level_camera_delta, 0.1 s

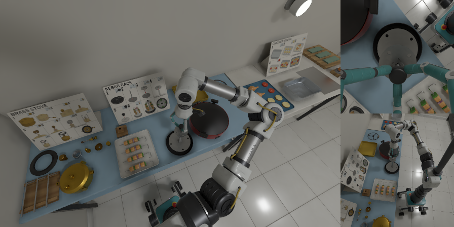R 60 672 340, 0 100 0, -75 0 -67, 23, tips 0 -16 198, 15 10 199, -16 10 199. Base. Camera 930, 0 85 53, 100 0 0

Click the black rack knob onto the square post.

R501501499500500500485t500519494i475485490m526485489
